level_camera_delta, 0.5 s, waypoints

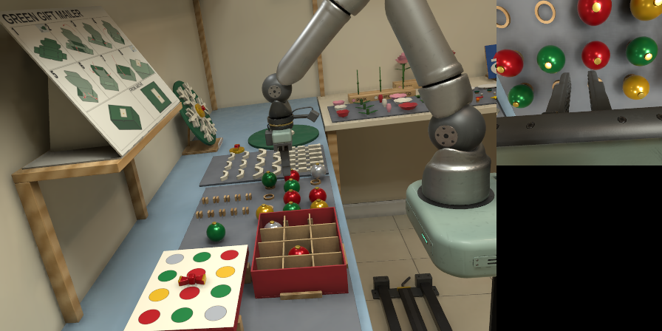R 42 438 1100, 0 100 0, -10 0 -100, 21. Base. Camera 551, -5 35 94, 99 14 0

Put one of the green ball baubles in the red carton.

R513518545500500500500
